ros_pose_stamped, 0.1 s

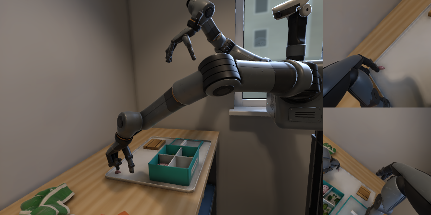R 503 51 477, 0 0 -100, 100 0 0, 96, tips 17 -13 122, 29 106 123, 6 107 125, -18 107 121. L 691 311 49, -16 3 -99, -97 20 16, 48, tips 17 -3 123, 28 -90 125, 6 -44 75, -13 -40 67. Base. Camera 271 928 427, 35 -92 -19, -94 -35 -6
right_pose: {position: {x: 0.5027, y: 0.0511, z: 0.4773}, orientation: {x: 0.707, y: 0.707, z: 0.000, w: 0.000}}
right_gripper: {position: 0.0960}
right_thumb: {thumb_x: 0.0168, thumb_y: -0.0127, thumb_z: 0.1219}
right_index: {index_x: 0.0291, index_y: 0.1060, index_z: 0.1235}
right_middle: {middle_x: 0.0056, middle_y: 0.1070, middle_z: 0.1246}
right_ring: {ring_x: -0.0180, ring_y: 0.1068, ring_z: 0.1211}
left_pose: {position: {x: 0.6914, y: 0.3114, z: 0.0488}, orientation: {x: 0.628, y: -0.774, z: -0.061, w: 0.054}}
left_gripper: {position: 0.0479}
left_thumb: {thumb_x: 0.0170, thumb_y: -0.0026, thumb_z: 0.1233}
left_index: {index_x: 0.0275, index_y: -0.0903, index_z: 0.1248}
left_middle: {middle_x: 0.0056, middle_y: -0.0438, middle_z: 0.0749}
left_ring: {ring_x: -0.0131, ring_y: -0.0402, ring_z: 0.0666}
base: {forward: 0.0000, left: 0.0000, turn_left: 0.000}

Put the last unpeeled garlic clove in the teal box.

right_pose: {position: {x: 0.5036, y: 0.0510, z: 0.4772}, orientation: {x: 0.707, y: 0.707, z: 0.000, w: 0.000}}
left_pose: {position: {x: 0.6921, y: 0.3110, z: 0.0475}, orientation: {x: 0.628, y: -0.774, z: -0.062, w: 0.054}}
left_thumb: {thumb_x: 0.0173, thumb_y: -0.0034, thumb_z: 0.1238}
left_index: {index_x: 0.0275, index_y: -0.0907, index_z: 0.1249}
left_middle: {middle_x: 0.0056, middle_y: -0.0439, middle_z: 0.0744}
left_ring: {ring_x: -0.0133, ring_y: -0.0402, ring_z: 0.0658}
base: {forward: 0.0000, left: 0.0000, turn_left: 0.001}
